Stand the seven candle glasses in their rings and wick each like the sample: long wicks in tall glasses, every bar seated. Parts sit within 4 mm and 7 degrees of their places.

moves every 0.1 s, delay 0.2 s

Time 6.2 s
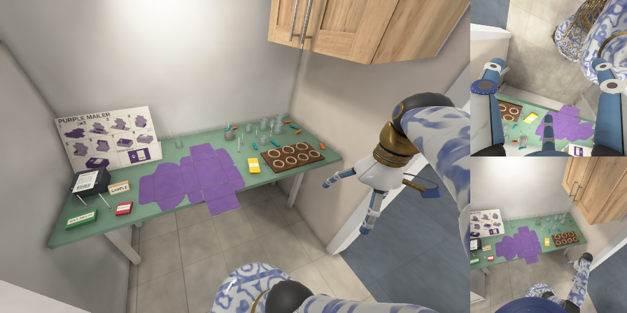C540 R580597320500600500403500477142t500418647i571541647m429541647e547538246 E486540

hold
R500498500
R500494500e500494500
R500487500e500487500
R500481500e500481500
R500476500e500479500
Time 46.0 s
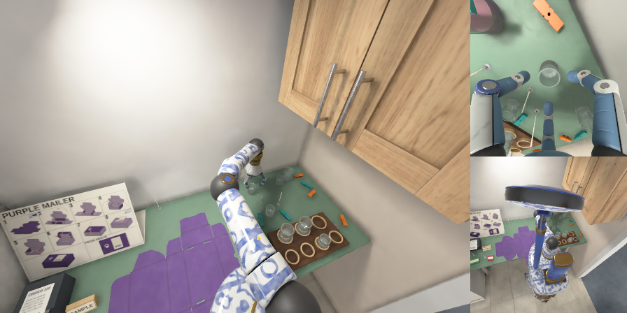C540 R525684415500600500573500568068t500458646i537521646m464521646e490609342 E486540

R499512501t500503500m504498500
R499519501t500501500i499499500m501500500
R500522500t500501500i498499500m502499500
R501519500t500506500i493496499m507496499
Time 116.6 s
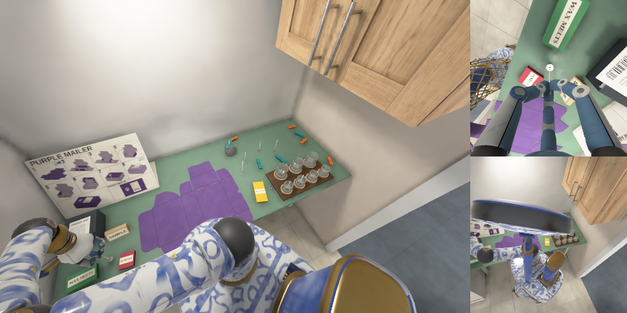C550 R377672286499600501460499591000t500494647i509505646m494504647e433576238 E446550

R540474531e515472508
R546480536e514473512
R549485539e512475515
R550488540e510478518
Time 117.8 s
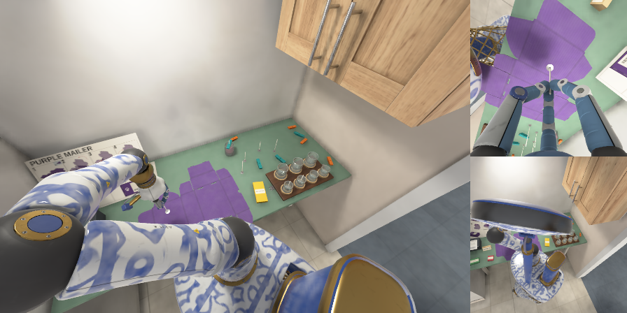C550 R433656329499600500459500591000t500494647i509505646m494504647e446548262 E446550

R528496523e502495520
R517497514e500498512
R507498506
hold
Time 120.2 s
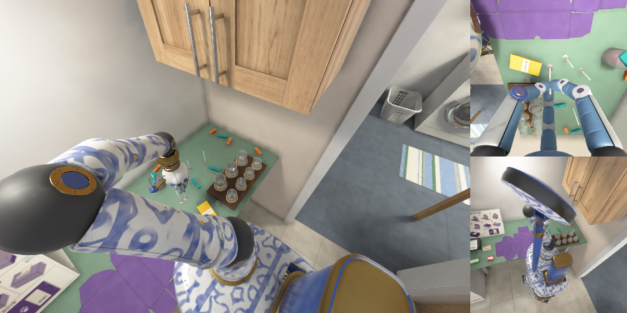C550 R446654339500600500459500591000t500494647i509505646m494504647e447546271 E446550

hold
R507500506
R516499513
R528499523
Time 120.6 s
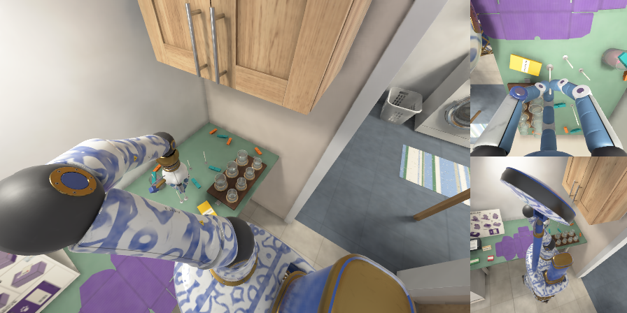C550 R448654341500600500459500591000t500494647i509505646m494504647e447545272 E446550

R537499530
R544499536e503499541
R548499539e504502544
R547499538e506504544
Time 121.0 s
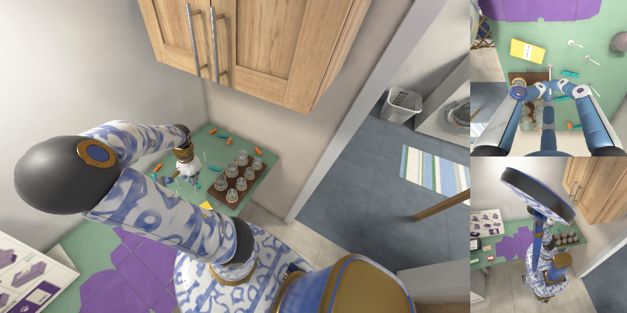C550 R461653351500600500459500591000t500494647i509505646m494504647e449544286 E446550

R543499534501499499500e507505540
R532501526e505505531
R521502517e504505521
R511501508e502503510
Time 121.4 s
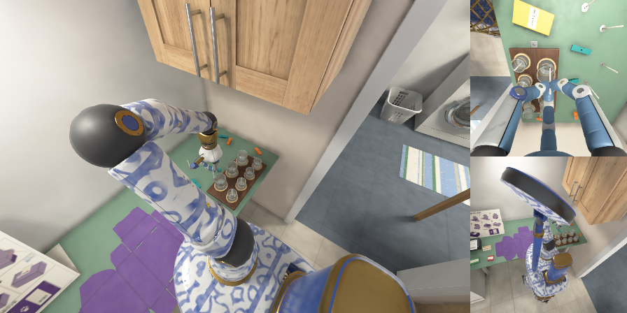C550 R479654366500600500459500591000t500494647i509505646m494504647e452546302 E446550

hold
R500500500
hold
hold
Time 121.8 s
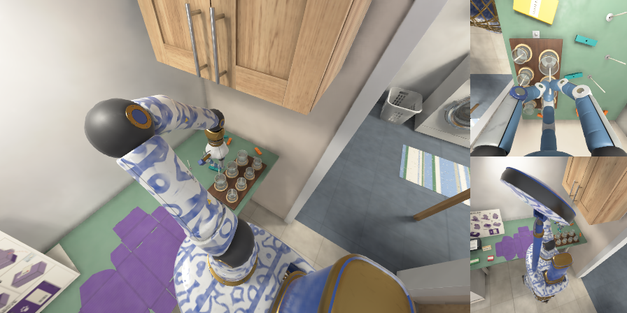C550 R481654367500600501459500591000t500494647i509505646m494504647e452546305 E446550

hold
R500508500498500500500i496499499
R501517500497500499500
R501526500
R500530499
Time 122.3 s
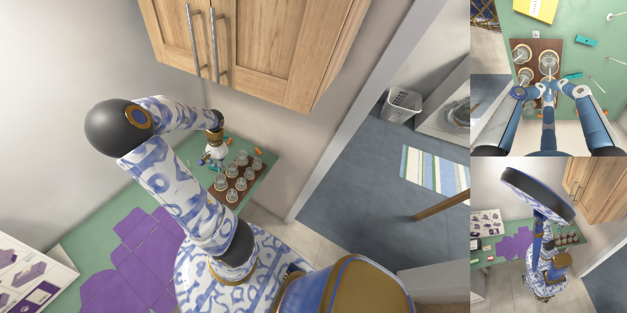C550 R481657367501600498459502591000t500494647i509506647m494504647e451548308 E446550

R500529499
R501525500e494513515
R501518500e495511511
R500511500e498506506
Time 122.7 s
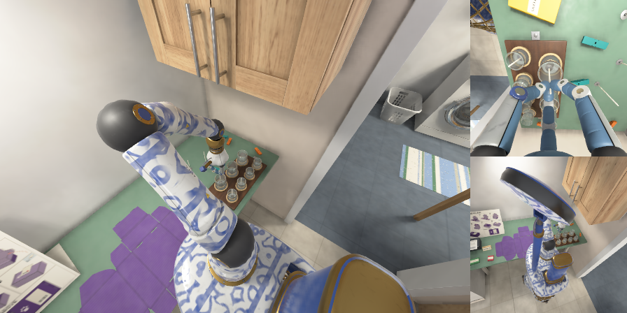C550 R481668367502600498459503591000t500494647i508506647m494504647e449554315 E446550

R500505500
hold
hold
R500499500t500501499i497498498m503499498
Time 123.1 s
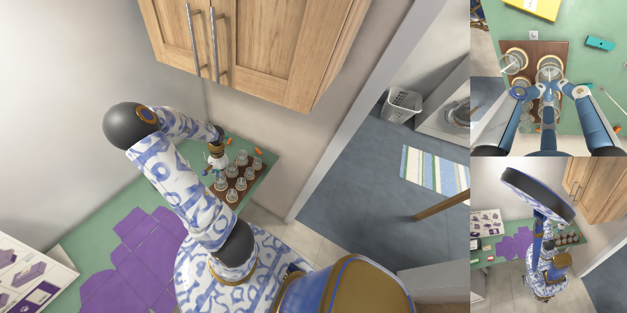C550 R482672367502600498459503591000t500494647i508506647m494504647e448555317 E446550

R500498500t500501500i499499500m501500500
Rt500499500i501500500m499500500
R499498500500501500500t500499500i501501500m499501500
R497494501500503500500t500498500i502501500m498501500
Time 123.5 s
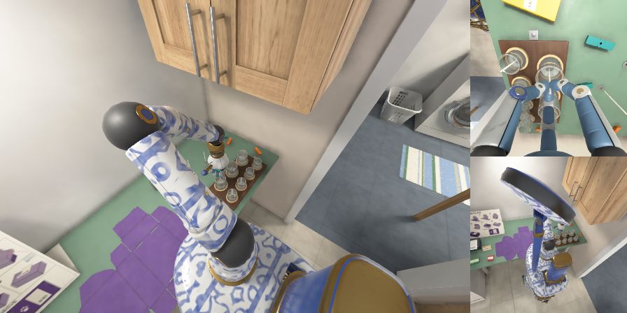C550 R482672367502600498459502591001t500494647i509506647m493504647e449555316 E446550

R493489501500508500500t500497500i502502500m498501500
R485491502500517500500t500493500i505503500m495503500
R477498504501526499500t500489500i509505500m491505500
R468508506501535499500t500485500i513507500m488507500
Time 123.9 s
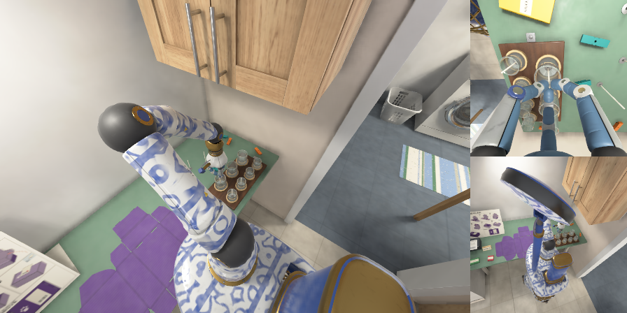C550 R478668368501600498471502596007t500490647i512507647m490505647e446555313 E446550

R462515507501541500500t500487500i511506500m488507500e469527493
R460520507501544500500i506503500e468532493
R460523507502544500500e472532493
R462524506502542501500e476531494
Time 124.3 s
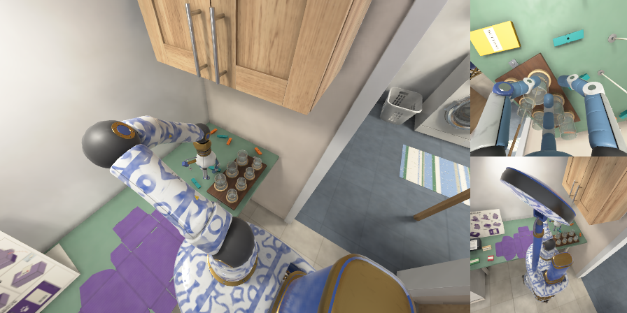C550 R464674370502600499526501597037t500474647i524514647m478513647e435565310 E446550

R467523505501538501500
R476521504501528501500
R484518502501518501500
R493511501501509501500
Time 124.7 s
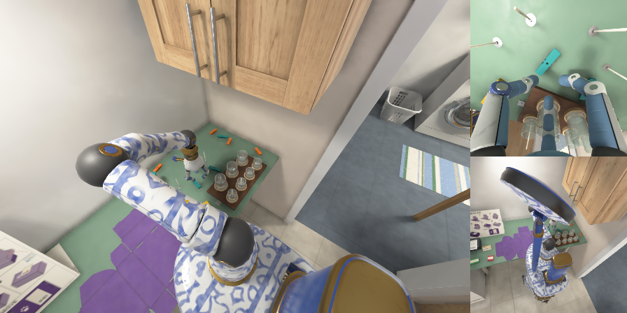C550 R450684373501600500573499568039t500473647i524514647m476514647e426577308 E446550

hold
hold
hold
R500506500
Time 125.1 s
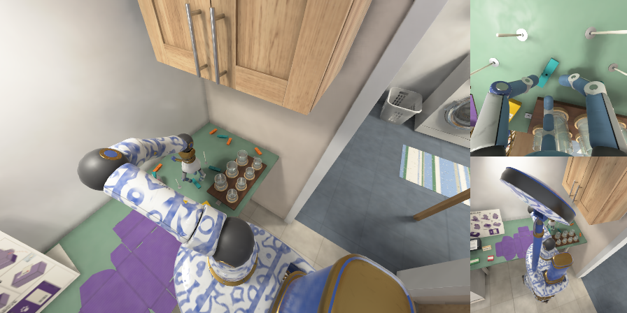C550 R448686373500600501576499564039t500473647i524514647m476514647e425579309 E446550

R500513499
R500520499
R501522499e497515507
R501519500e497514506
